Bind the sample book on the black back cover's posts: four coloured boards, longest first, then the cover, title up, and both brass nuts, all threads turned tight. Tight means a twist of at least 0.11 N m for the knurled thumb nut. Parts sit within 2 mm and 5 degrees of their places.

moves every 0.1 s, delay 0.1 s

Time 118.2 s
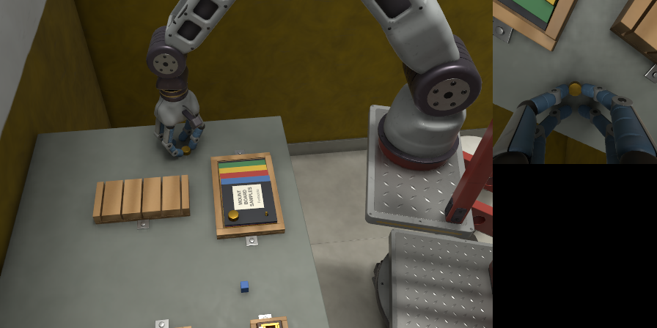C548 R466700439500600501423501436016t518485647i518517647m482510644r482490644e530567438

R500497500t500522489i500467482
R500492500i500467483
R502486498500497501500
R504483495500492500500
R509480489500485500500
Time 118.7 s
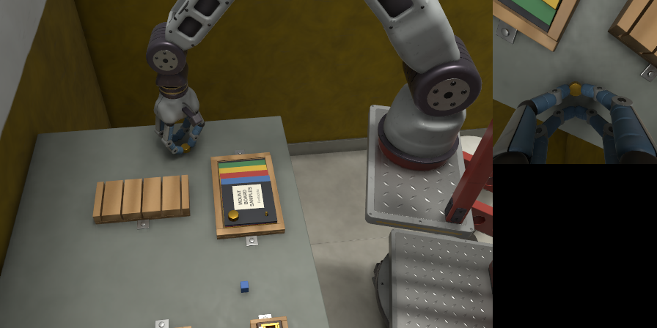C548 R466697438500600501424500435014t518486646i518516646m482505642r482495642e532565438

R513479484500477500500
R519479478500468500500
R522483473500462499500
R524485470500459499500
R525488470500458500500
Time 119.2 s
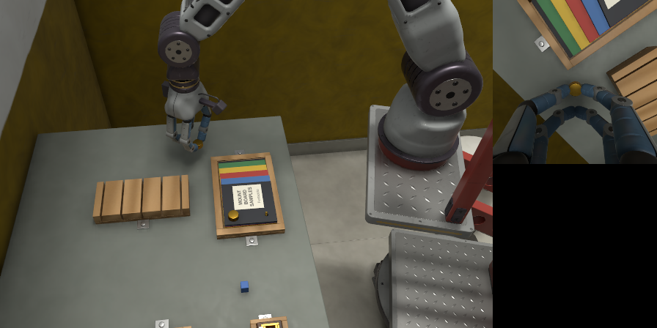C548 R473687430499600501456500410014t518486646i518516646m482505642r482495642e543558434

R526492470500457500500
R526495469500457499500
R526498469500457499500
R527500468500458500500
R527502468499458500500
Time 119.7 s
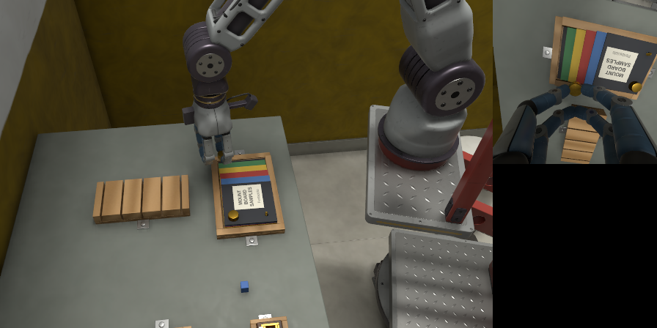C548 R489683413500600501541501409014t518486646i518516646m482505642r482495642e554552427

R527502468499457499500
R527501468500457499500
R527501468500458500500
R526501468500458500500
R526501469500458500500
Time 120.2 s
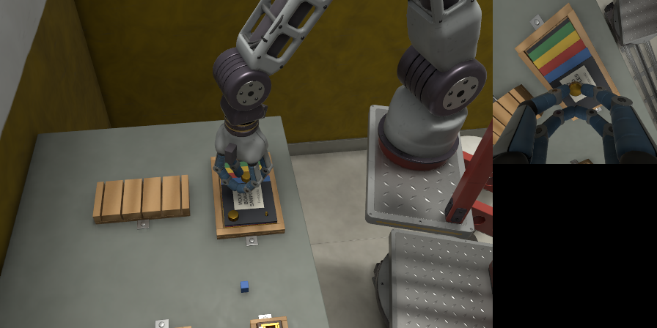C548 R504683395500600500594501465014t518486646i518516646m482505642r482495642e562550421

R524501472499462499500
R520501477499468499500
R514501483499477500500
R509500489500486500500
R505500495500493500500
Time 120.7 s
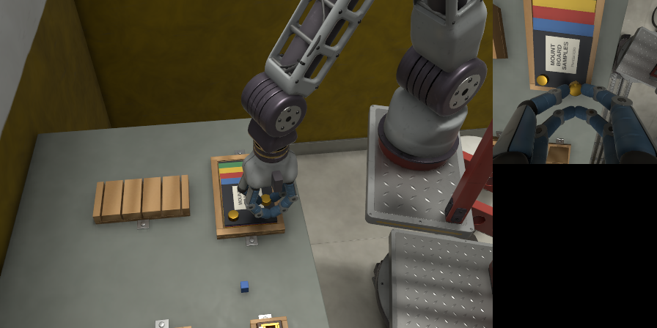C548 R515684382500600500596500527014t518486646i518516646m482505642r482495642e567549416

hold
R500500500
hold
hold
R500502500
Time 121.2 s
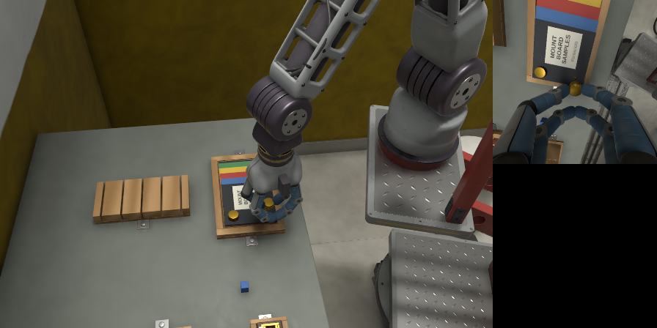C548 R517684381500600500594500533014t518486646i518516646m482505642r482495642e567549416

R499505501
R499509502
R498511503
R498512502500500499500
R499512502
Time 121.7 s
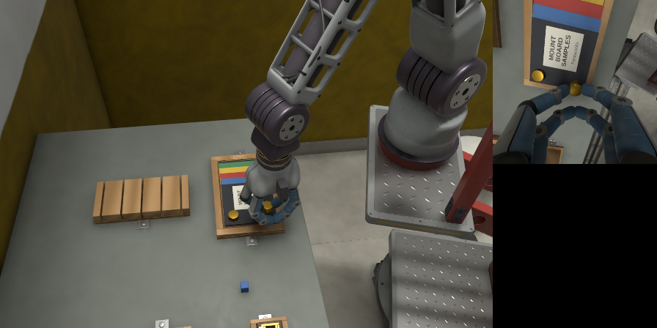C548 R516688382500600500594500533014t518486646i518516646m482505642r482495642e565550414

R499509501
R500507501
R500506500
R500505500
R500503500
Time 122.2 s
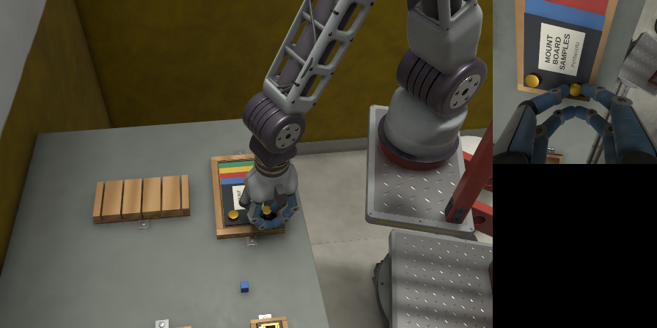C548 R516692382501600500594499533014t518486646i518516646m482505642r482495642e561552412

R500502500
hold
hold
R497501499500515500500t500520491i500469484m500481490r500519490
R495501499500532500500t500518493i500471486m500484492r500516492
R493501501500546500500t500516493i500473487m500486493r500514493
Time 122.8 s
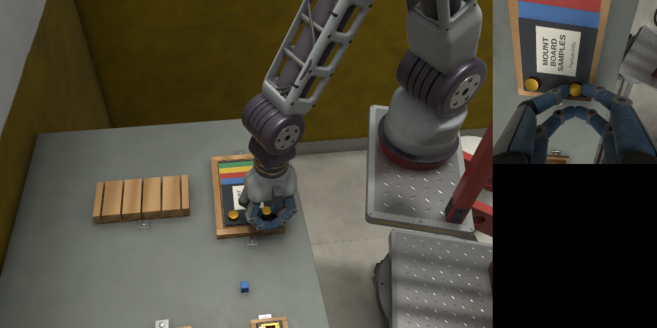C548 R515693382501600500598499519014t518486646i518517646m482505642r482495643e560552412

R491501502500554500500t500515493i500475488m500487493r500513493
R491501504500559500500t500515494i500476489m500488494r500512494
R492501506500560500500t500514494
R494501507500560500500i500477490m500489495r500511495
R496501508500560500500
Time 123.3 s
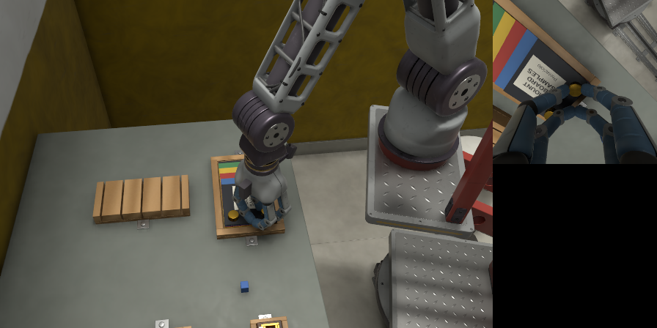C548 R511693384501600500568500427015t518486646i518516646m482505643r482494643e558553412

R498501509500560500500
R500501510500560500500i500478490m500490495r500510495
R502501510500560500500
R504501509500560500500t501513495
R506501508500560500500
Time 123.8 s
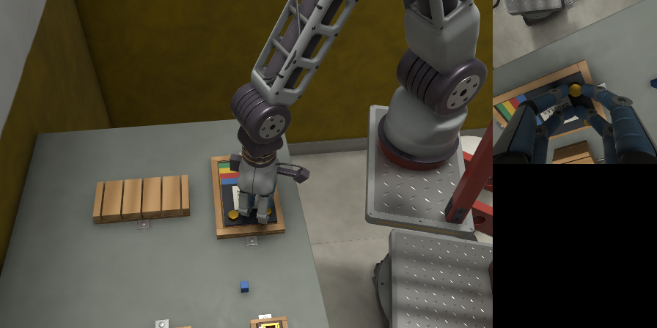C548 R510693388500600500466500406015t518485646i518516646m482506643r482494643e558553415

R507501506500560499500
R509501505500559499500
R510501503500559500500
R510501501500560500500
R510501498500560499500
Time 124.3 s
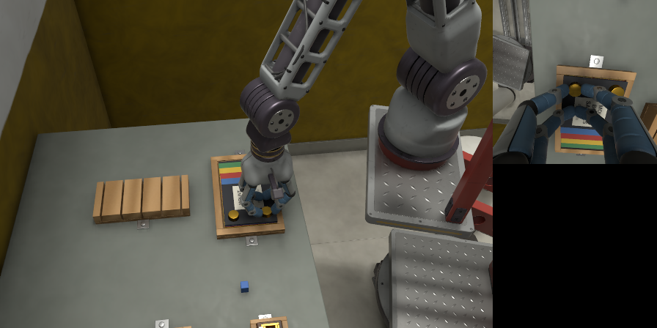C548 R514693391500600500401500487015t519485647i518516646m482506643r482494643e560551417

R509501496500560499500
R508501494501560500500
R507501492501559500500
R505501491500559500500
R503501490500560500500
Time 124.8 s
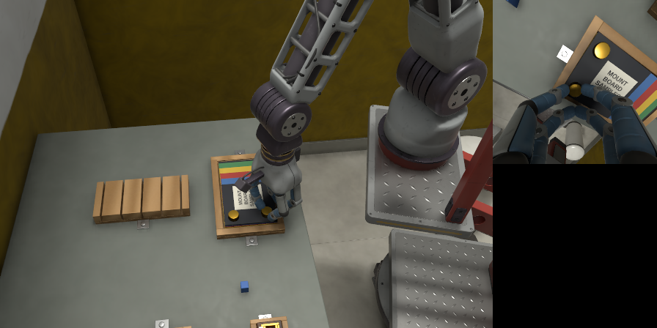C548 R519693389500600500443500582015t519485647i518516646m482506643r482494643e562551416

R501501490500560499500
R498501490500559499500
R496501490500558500500
R496501492500550500500i500479491
R496501494500539500500t500510496i500484494m500493497r500507497
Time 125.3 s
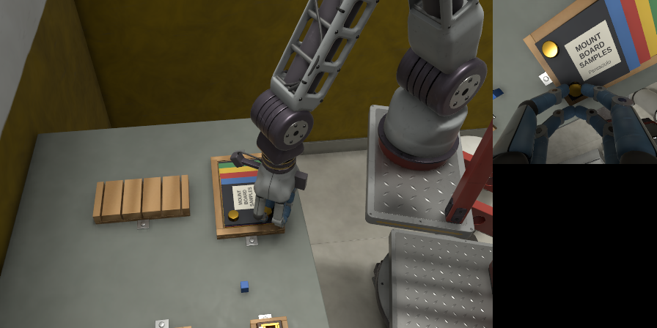C548 R519693384500600500545500589015t519486647i518517646m482506643r482494643e562551413

R497501497500523500500t500503499i500494498m500497499r500503499
Rt500499500i500501500m500501500r500499500
hold
Rt500499500m500501500r500499500
Rt500499500i500500499
Rt500497500i500502500m500503500r500497500
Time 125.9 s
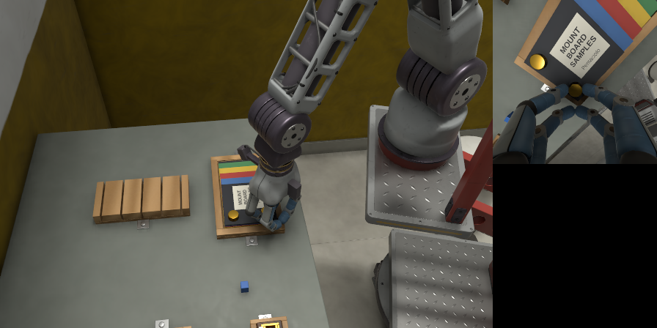C548 R518693383500600500568500573019t519483647i518519646m482507644r482492644e561552413

Rt500495500i500506500m500509501r500491501
Rm500511502r500489502
Ri500503500m500510502r500490502
Rm500506502r500494502
R500501499i500498500m500504501r500496501
R500503500
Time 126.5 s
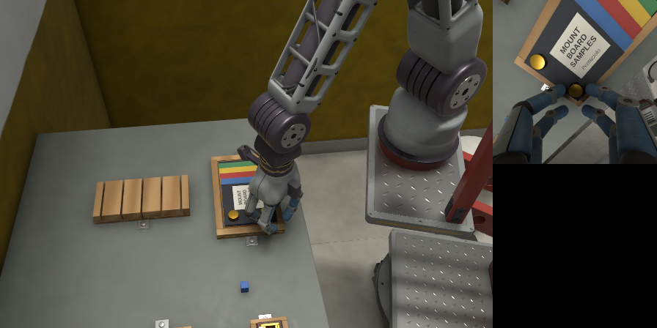C548 R518693383500600500568500573029t519479647i518524646m482519646r482481646e561552413

hold
R500502500
Ri500498501
hold
R500502501500498500500
R502500502500485500500
R504497505499470500500
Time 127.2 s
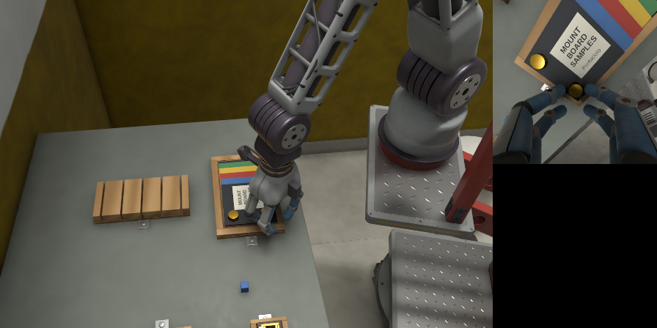C548 R518693383500600501567500574028t519478647i518522647m482521646r482479646e561552412

R504497507499456500500i500499500
R503499508500446500500i500500499
R501500509500441500500i500501500
R499500510500441500500i500501500
R497500509500441500500
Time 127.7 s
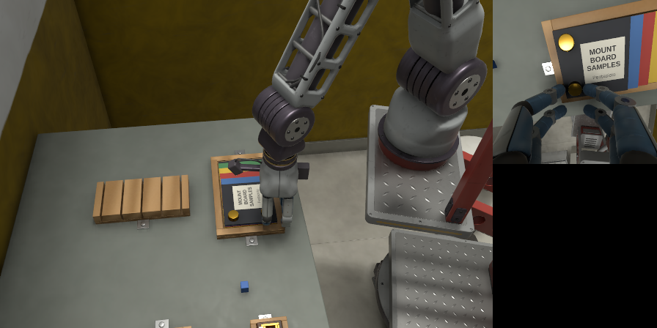C548 R519692387500600500492500600026t519478647i518521646m482521646r482479646e563550415

R495500507500440500500
R493500506500440500500
R492500506500441500500
R492500504500441500500
R492500502499441500500
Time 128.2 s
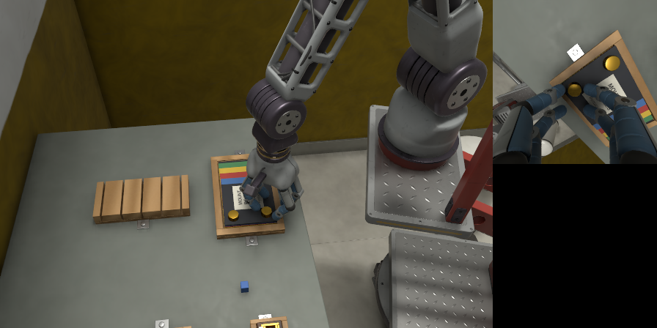C548 R516692391501600500407501538027t519478647i518521647m482521646r482479646e561551416

R491500499499441500500
R491500498500441501500
R492500495500440501500
R493500494500440500500
R494500493500441500500
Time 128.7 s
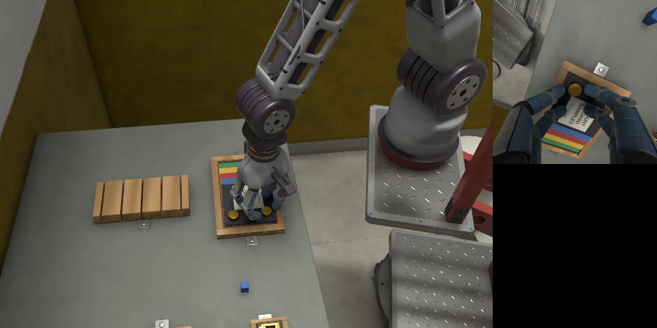C548 R512692390500600500424500435027t519478647i518521647m482521646r482479646e559552416

R496500492500441500500
R499500491500441500500
R500500490500441501500
R502500491499441501500
R504500492500441500500
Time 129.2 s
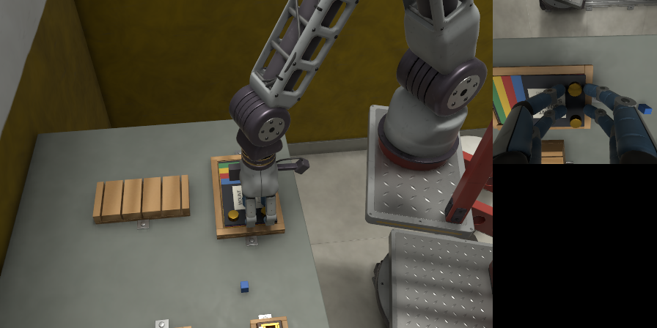C548 R510692386501600500513500401027t519478647i518521647m482521646r482479646e558553414

R506500493500441500500
R507500494500440500500
R508501496500441500500
R509501498500443500500
R508501500499450500500
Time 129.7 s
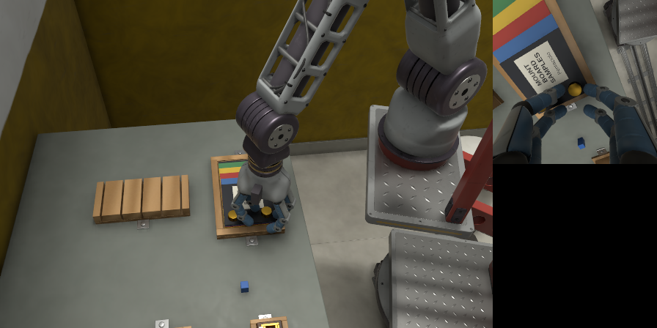C548 R513693382501600500597500477027t519478647i518521647m482521646r482479646e559553412

R506500501499461500500t500502500i500498500m500499501r500501501
R503500501500478500500t500506500i500495500m500496501r500504501
R501500500500492500500i500495500m500496500r500505500
Rt500506500i500495500m500494500r500506500
Rt500502499i500498499m500498499r500503499
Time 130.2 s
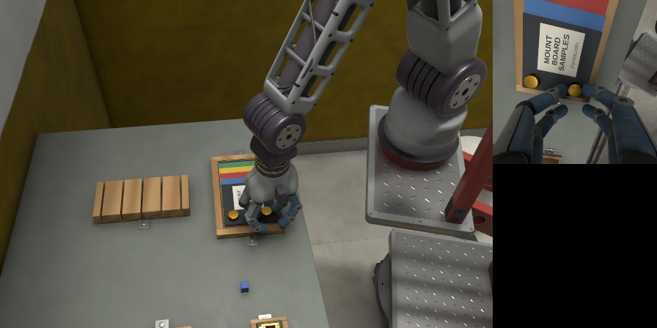C548 R516693382501600500594499534019t519483647i518518647m482519647r482481647e561552412

Rt500506498i500491497m500492497r500508497
Rt500511495i500483493m500485494r500515494
Rt500514494i500479491m500482492r500517492
Rm500488494r500512494
Rt500515494i500479491m500490496r500510496
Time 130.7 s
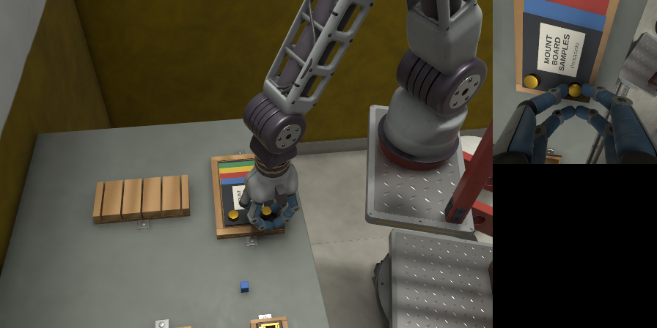C548 R516693383501600500594499534016t519485646i518516646m482506643r482494643e560552412

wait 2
R498500499500515500500
R496500498500531500500
R493500499501545500500
R492500501501554500500
R492500503500559500500
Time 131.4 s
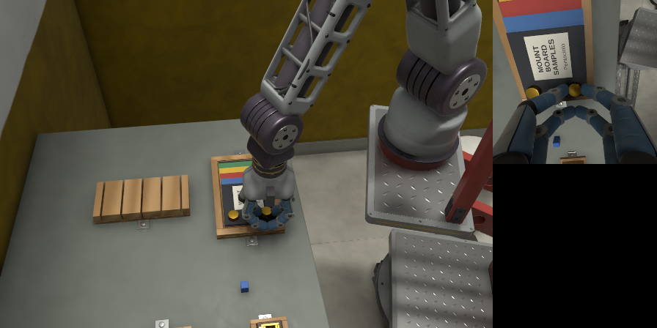C548 R514693382500600500600500494015t519485646i518516646m482506643r482494643e559553412

R492500505500560500500
R493500506500560500500
R495500507500559500500
R497500508500559500500
R499500509500560500500
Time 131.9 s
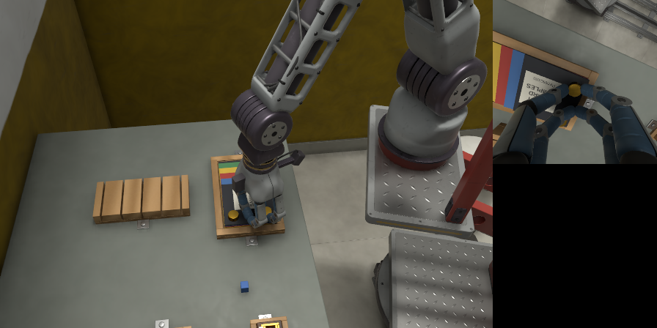C548 R510693385500600500541500409015t519485647i518516646m482506643r482494643e558553413

R501500509500560500500
R503500508500559500500
R505500508500559499500
R506500507500559499500
R508500505500560500500
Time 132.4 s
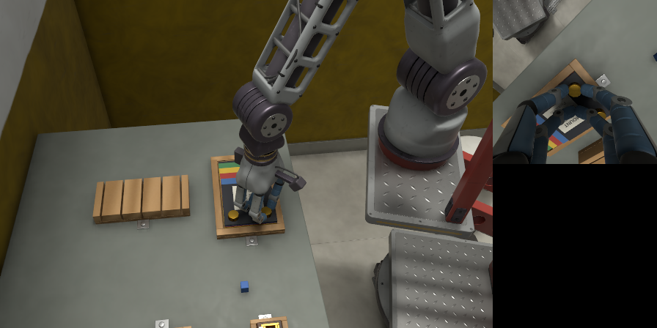C548 R511693389500600500437500422015t519485647i518516646m482506643r482494643e558552415

R509500503500560500500
R509500501500559500500
R509500499500559499500
R509500497500559499500
R508500496500559500500
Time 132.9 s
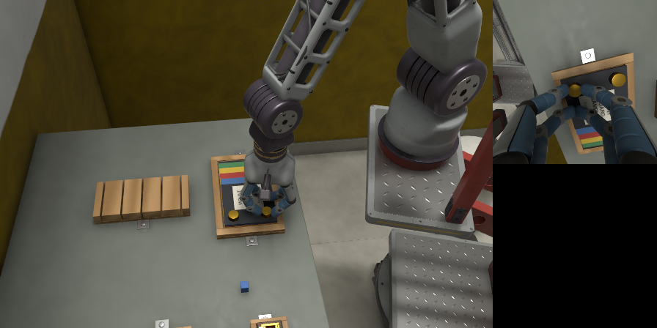C548 R516693391500600500402501521015t518485647i518516646m482506643r482494643e561551416

R507500494501559500500
R506500492500560499500
R504500491500560499500
R502500491500559500500
R499500491500559500500
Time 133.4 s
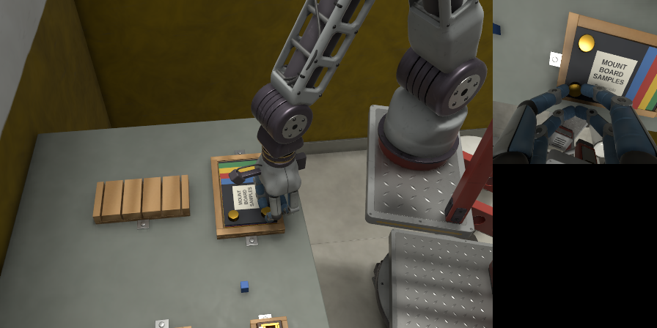C548 R519693388501600500474500597015t519485647i518516646m482506643r482494643e562551415

R498500491500558500500
R497500492500550499500
R497500495500539500500t500511496i500484495m500493497r500507497
R498500497500522500500t500504499i500494499m500498499r500503499
R499499499500508500500t500499500i500501500m500501500r500499500
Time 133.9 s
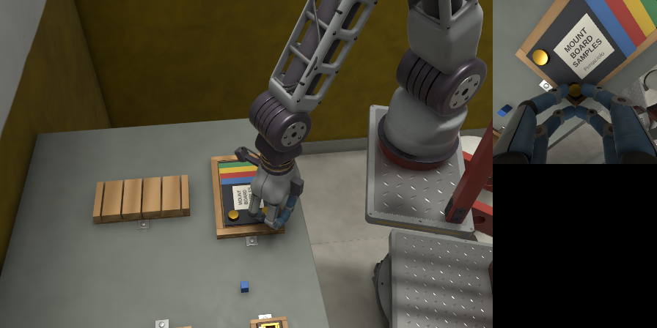C548 R518693384501600500564500577015t519485647i518516646m482506643r482494643e562551413

hold
Rr500499500
Rt500499500i500500499m500501500r500499500
Rt500497500i500502500m500503500r500497500
Rt500494499i500506499m500509501r500491501
Rt500496499i500505500m500510502r500489502
Rt500498500i500503500m500510502r500490502
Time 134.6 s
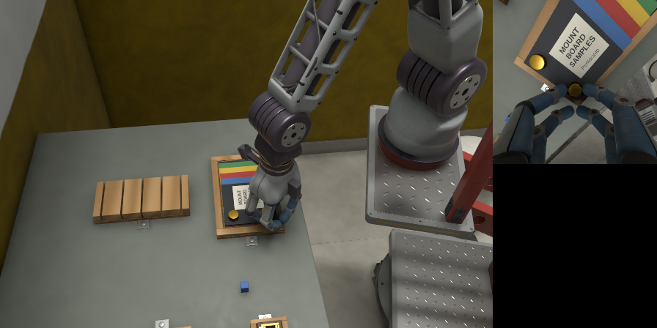C548 R518693383500600500569500573024t519480647i518520646m482510644r482490644e562551413

Ri500499500m500506502r500494502
Rm500504501r500496501
Rm500502501
hold
hold
R502500502500485500500m500501500
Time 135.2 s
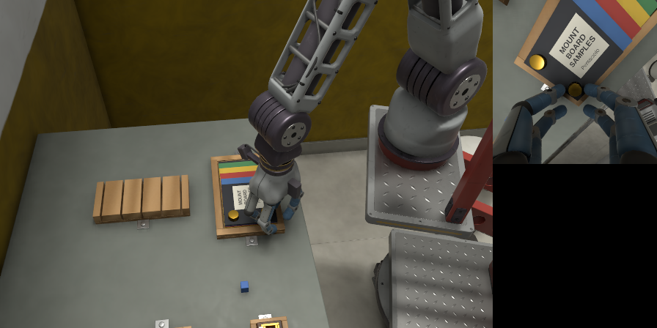C548 R518693383500600500569500573028t519478647i518522646m482521646r482479646e562551413

R504499504500469500500
R504499507500455500500
R503500508500446500500
R502500509500442500500
R500500509500441500500
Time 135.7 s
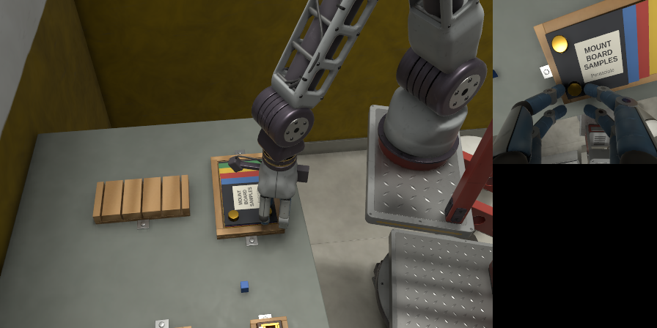C548 R519693386501600500504500600028t519478647i518522646m482522646r482479646e563551414

R497500509500440501500
R495500508499440501500
R494500507500441500500
R492500506500441500500
R491500503500441500500
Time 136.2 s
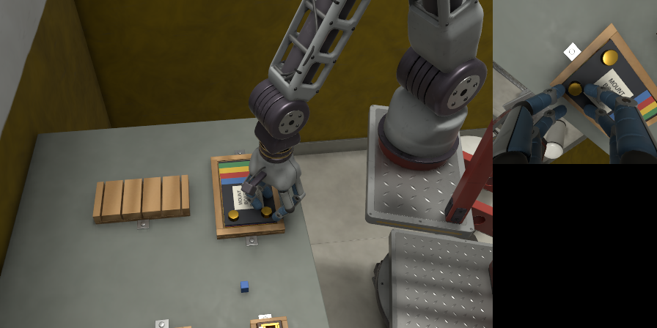C548 R517693391500600500413500548028t519478647i518522646m482522646r482479646e562550416

R491500501500441500500
R491500499500441500500
R491500498500441500500
R492500496500441500500
R493500495500441500500
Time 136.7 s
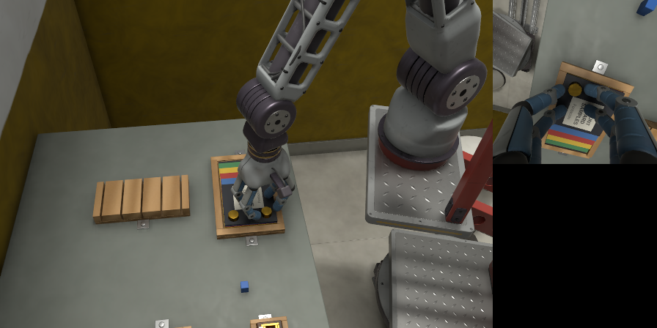C548 R512693391501600500417501445028t519478647i518522646m482522646r482479646e559552416

R494500493499440501500
R496500491499440501500
R499500491500441500500
R500500491500441500500
R502500491500441500500
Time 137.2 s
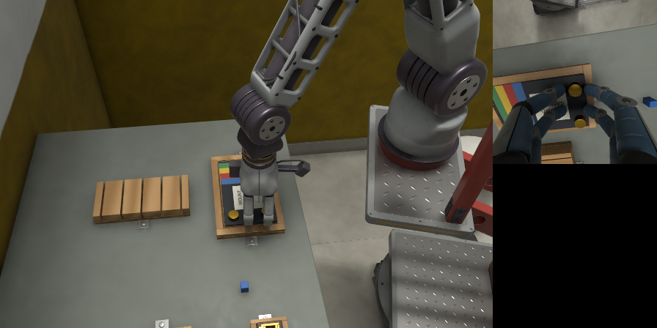C548 R510693386501600500512500401028t519478647i518522646m482522646r482479646e558553414

R504500491500441501500
R506500493500441501500
R507500494500441500500
R508500496500441500500
R509501498500442500500
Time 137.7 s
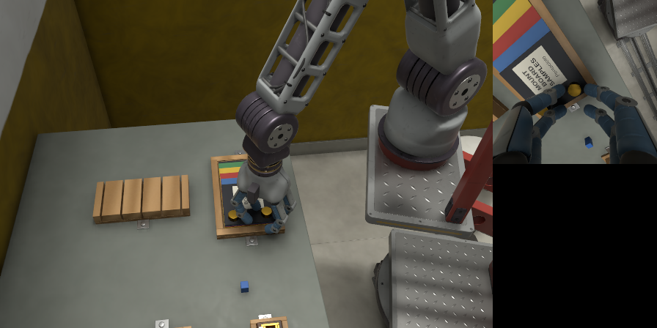C548 R513693382500600500594500465028t519478647i518522646m482522646r482479646e559553412

R508501500500450500500
R506501501500461500500t500502500i500499500m500499500r500501500
R503500501499478500500t500505500i500496500m500495500r500504500
R501500500t500505500
Rt500505500i500496500m500495500r500504500
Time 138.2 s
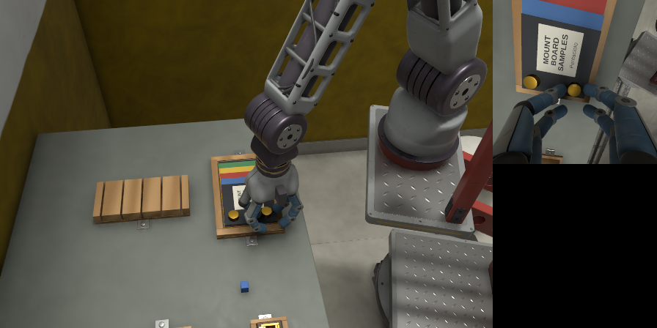C548 R516693383500600500594500533022t519481647i518520646m482519646r482481646e561552412

Rt500501500i500496500m500495500r500504500
Ri500496500m500496500r500504500
Rt500503499i500499500m500499500r500501500
Rt500509497i500493497m500493497r500507497
Rt500514495i500485494m500487494r500513494
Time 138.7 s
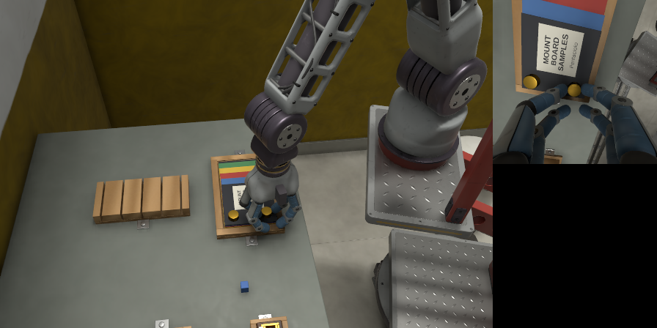C548 R516693383500600500595500533018t519483647i518517647m482514646r482485646e561552412

Rt500516494i500481492m500483492r500517493
Rm500488494r500512495
Rt500515494i500480492m500490496
Rr500509496
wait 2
R498500499500515500500
R496500498501531500500
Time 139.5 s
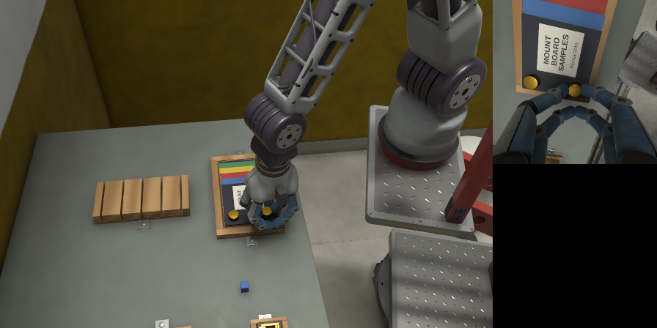C548 R516693383500600500595500530015t519485647i518516646m482505643r482494643e561552412

R493500499501545499500
R492500501500554499500
R491500503500559500500
R492500504500559500500
R493500506500559500500
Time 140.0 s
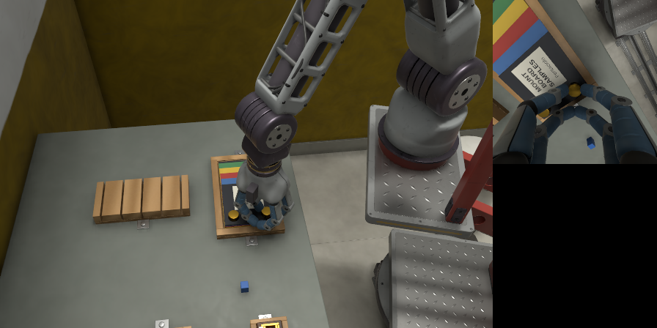C548 R512693383501600500582499443015t519485647i518516646m482505643r482494643e558553412

R495500508500560500500
R497500508500560500500
R499500509500559500500
R500500509500559500500
R502500508500559500500
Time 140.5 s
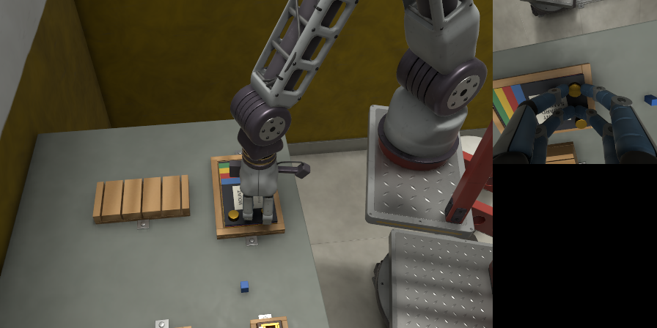C548 R510693387500600500487500401015t519485647i518516646m482505643r482494643e558553414

R505500508500559499500
R507500507500559499500
R508500505501560499500
R509500503501560500500
R509500501500559500500
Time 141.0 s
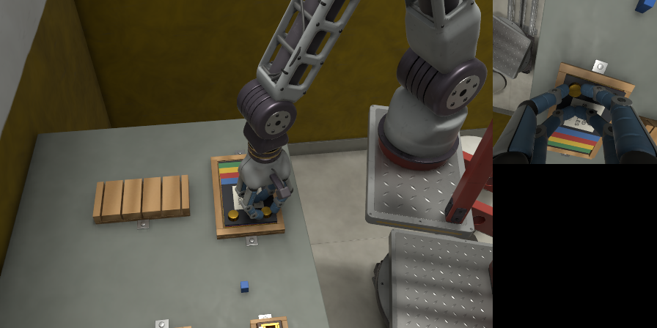C548 R513693391501600500406501467015t519485647i518516646m482505643r482494643e559552416

R509500500500559500500
R509500498500559500500
R508500496500559500500
R507500494500559499500
R506500492500559499500
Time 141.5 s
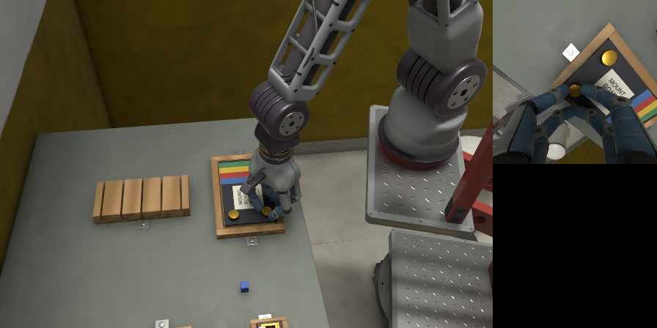C548 R518693390500600500427500569015t519485647i518516646m482505643r482494643e562551416

R504500491500560500500
R502500491500560500500
R500500491500559500500
R498500491500557499500
R497500492500550499500t500513494i500481492m500492496r500508496
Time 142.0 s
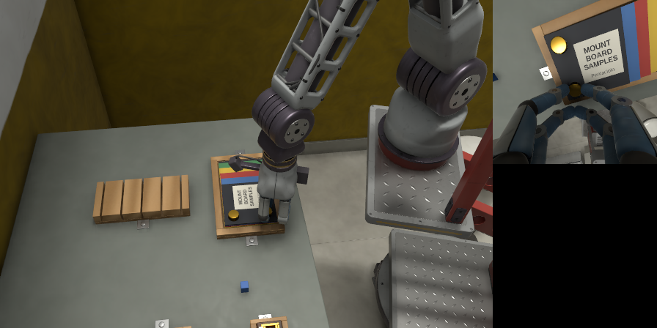C548 R519693385500600500528500596015t519485647i518516646m482505643r482494643e562551414

R497500495500539500500t500510496i500485494m500494497r500506497
R498500497500522500500t500503499i500495498m500498499r500502499
R499500499500508500500t500500499i500501500m500501500r500499500
Rt500499500
Rm500501500
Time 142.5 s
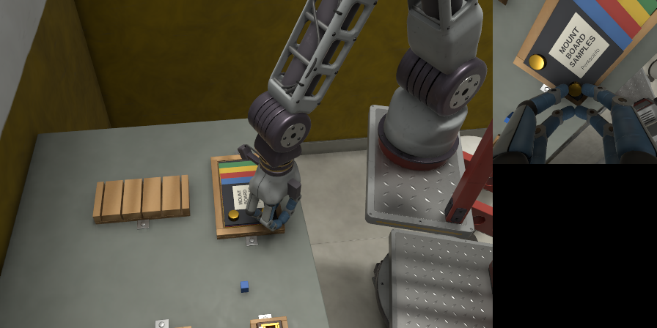C548 R518693384501600500569499572018t519484647i518518647m482507643r482492643e561552413

Rt500499500i500501500r500499500
Rt500497500i500503500m500503500r500497500
Rt500494499i500506499m500509501r500492501
Rt500496500i500505500m500511503r500490503
Ri500502500m500510503r500491503
Ri500499500m500507502r500494502
Ri500498500r500496501
